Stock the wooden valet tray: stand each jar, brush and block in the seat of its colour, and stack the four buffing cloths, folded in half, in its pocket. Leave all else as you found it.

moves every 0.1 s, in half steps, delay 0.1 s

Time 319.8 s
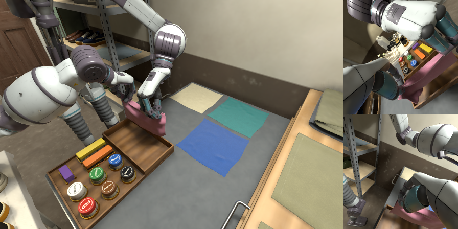C540 R442602405485598514567500574000t523566648i530581653m506565652e338590337 L479602378519597483567500574000t524444652i530424653m506439655e491564515

R500500500
hold
hold
hold
hold
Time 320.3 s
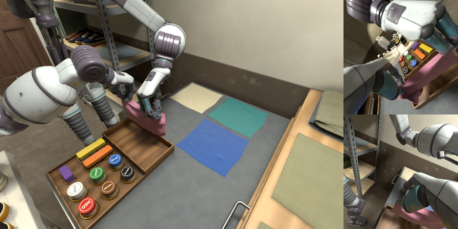C540 R442602405485598514567500574000t523566648i530581653m506565652e338590337 L479602378519597483567500574000t524444652i530424653m506439655e491564515

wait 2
R498500497 L498500497
R493500493 L494500492
R487502485 L486502483
R480504478 L480502478
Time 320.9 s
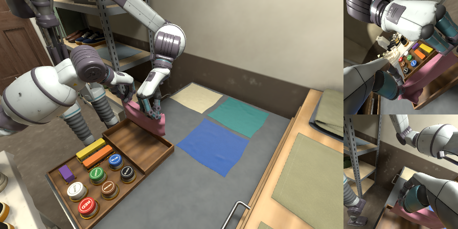C540 R442602404485598514567500574000t523566648i530581653m506565652e337589337 L479602378519597483567500574000t524444652i530424653m506439655e491564514

R474504469 L475504471
R470504467501500502500e459482483 L472504466
R470504465e457480484 L469506463
R469506466e456478482 L469506463
